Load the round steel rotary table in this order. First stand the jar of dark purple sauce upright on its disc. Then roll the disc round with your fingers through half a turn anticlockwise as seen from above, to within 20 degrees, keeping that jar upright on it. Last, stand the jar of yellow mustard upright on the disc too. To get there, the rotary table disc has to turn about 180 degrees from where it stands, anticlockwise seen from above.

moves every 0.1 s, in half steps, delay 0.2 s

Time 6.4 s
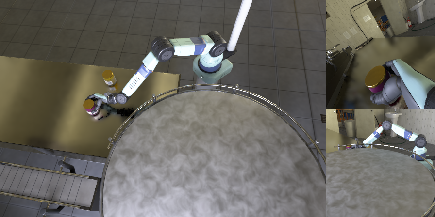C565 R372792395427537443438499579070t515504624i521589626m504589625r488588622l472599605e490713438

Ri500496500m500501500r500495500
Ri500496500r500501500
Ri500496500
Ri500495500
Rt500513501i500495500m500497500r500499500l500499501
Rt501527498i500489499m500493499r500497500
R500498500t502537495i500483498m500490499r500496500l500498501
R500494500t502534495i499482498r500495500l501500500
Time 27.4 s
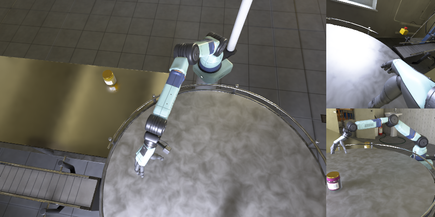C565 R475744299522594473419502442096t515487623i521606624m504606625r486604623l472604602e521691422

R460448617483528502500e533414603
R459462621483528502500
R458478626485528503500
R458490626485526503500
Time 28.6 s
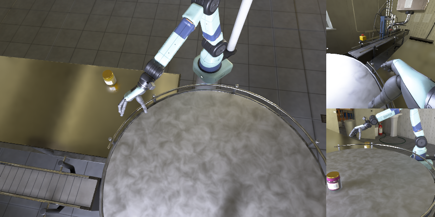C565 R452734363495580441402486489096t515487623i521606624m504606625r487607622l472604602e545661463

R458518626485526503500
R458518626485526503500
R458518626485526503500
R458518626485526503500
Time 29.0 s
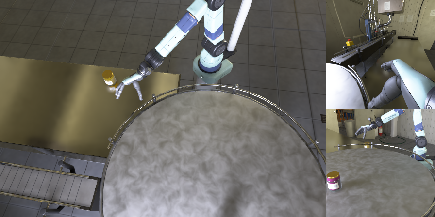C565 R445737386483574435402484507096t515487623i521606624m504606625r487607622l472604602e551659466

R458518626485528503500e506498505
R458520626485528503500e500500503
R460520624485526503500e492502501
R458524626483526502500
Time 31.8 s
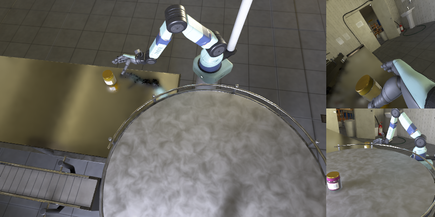C565 R412783464425537446441500581096t515489623i521604625m504605625r488606622l472604602e508682455

R438532456m500499500r500495499l500496502e469544465
R439532454t500507501i500497501m500499500
R444526461t500501500i501500500m500497500
R457522468t500503500i500498500m500498500
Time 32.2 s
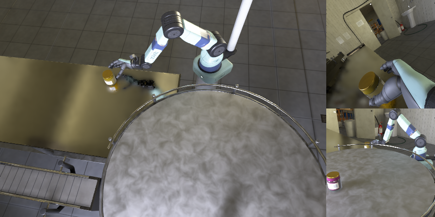C565 R402788456425537445441500581088t515496625i521597625m504601625r488599621l472599605e502689450

R466518475t500497499i500501500m500498500
R480510484i500501500
R491504492
Rt500499500
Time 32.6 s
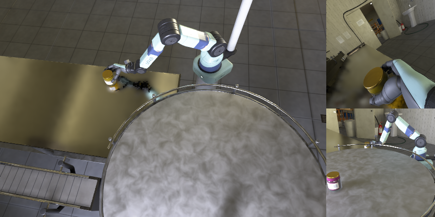C565 R395792451425537445441500581086t515497624i521597626m504598625r488598621l472598605e499694447

Rt500506500i500495500m500495500r500494500l500499500
hold
Rm500495500r500494500
Rt500505500i500496500m500495500r500494500l500490504
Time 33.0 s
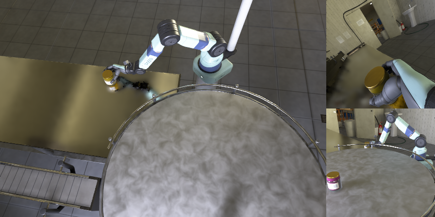C565 R395792451425537445441500581079t515500624i521593626m504595625r488594621l472597606e499694446

Rt500506500i500495500m500495500r500494500l500485504
Rt500501500m500495500r500494500
Ri500496500m500495500r500499500
Ri500495500m500495500l500496500
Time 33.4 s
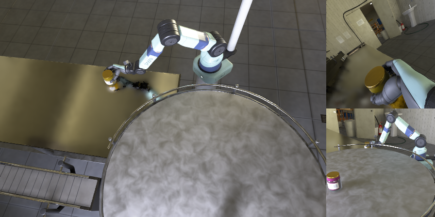C565 R395792451425537445441500581071t515503624i521589625m504590625r488588621l472586609e499694446

Rm500495500l500496500
Ri500495500m499500500
Rt500510501i500498500m500499500r500499500l501503500
Rt501523500i500492500m500496500r500497500
Rt502536497i500486499m500492499r500495500
Rt502536495i500483498m500490498
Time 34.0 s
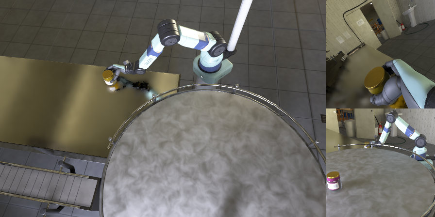C565 R395792451425537445441500581067t515503624i521585626m504586625r488587621l473582610e499694446

Ri499481498m500489498r500494500l500499500
R500494500
R500488500
R500484500
R499480502
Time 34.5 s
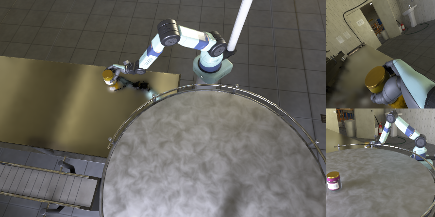C565 R395791451425538446441500581065t515505624i520585625m503586625r487587621l473582610e499694446

hold
R500490500
hold
R500496500
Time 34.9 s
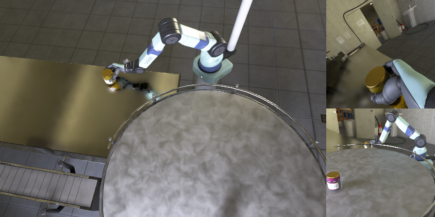C565 R395789451425537446441500581065t515505624i520585625m503586625r487587621l473582610e500692447

hold
R502494501
R507474495500494500500
R513450487500488500500
R520418478500482500500
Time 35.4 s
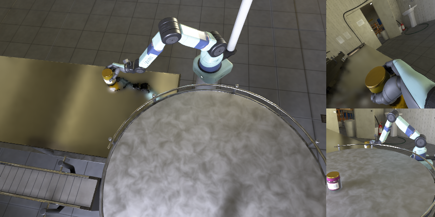C565 R395788451425537445441500581065t515505624i520585625m503586625r487587621l473582610e501691448

R525396472500476500500
R529380467500474500500
R530376465500472500500e580424557
R533376462500470500500e583430556
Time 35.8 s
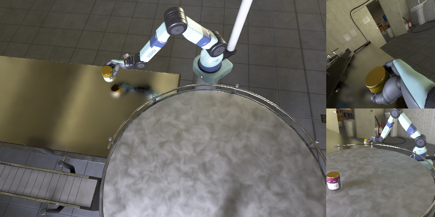C565 R399774447432537437432500573065t515505624i520585625m503586625r487587621l473582610e507683453

R538380459500468500500
R543386453500468500500
R551392443500468500500
R558404434500466500500
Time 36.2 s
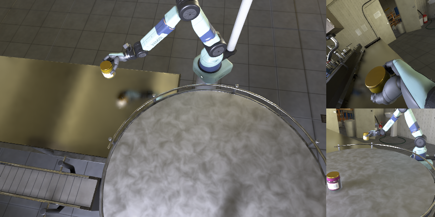C565 R406750438446537424418500558065t515505624i520585625m503586625r487587621l473582610e526667466

R564416426502466501500
R571432418500466500500
R576446412500466500500
R579462407500466500500
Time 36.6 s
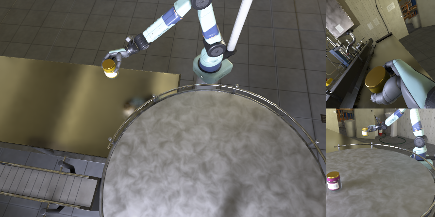C565 R418734424463537415408500540065t515505624i520585625m503586625r487587621l473582610e538662473

R582474404500468500500
R583488403500470500500
R584496401500470500500
R583500400500470500500
